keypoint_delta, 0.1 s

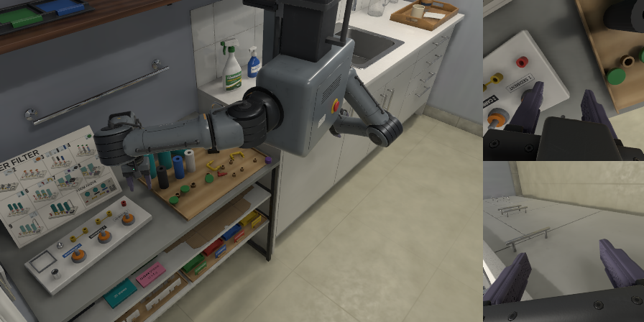R 485 1052 1494, 42 70 58, -37 71 -60, 94. L -385 991 1016, 0 100 0, 99 0 16, 54. Base. Camera 1118, 0 65 76, 100 0 0

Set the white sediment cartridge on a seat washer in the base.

R500500500 L530496545501500495500500504 B500500500
